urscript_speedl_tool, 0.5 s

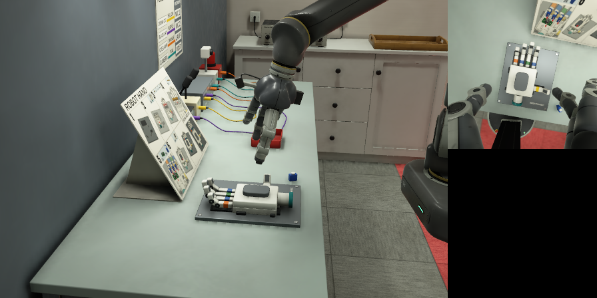R 89 461 1176, -26 97 0, 0 0 100, 123, tips 0 -75 176, 30 122 159, 0 72 178, -30 122 159. Camera 643, 0 38 93, 100 0 0

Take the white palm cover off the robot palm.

speedl(in_tool([-0.019, -0.001, 0.120, 0.03, -0.35, -0.24]), a=5)
rq_move(48)
set_thumb([0.000, 0.000, 0.000])
set_index([0.000, 0.000, 0.000])
set_middle([0.000, 0.000, 0.000])
set_ring([0.000, 0.000, 0.000])
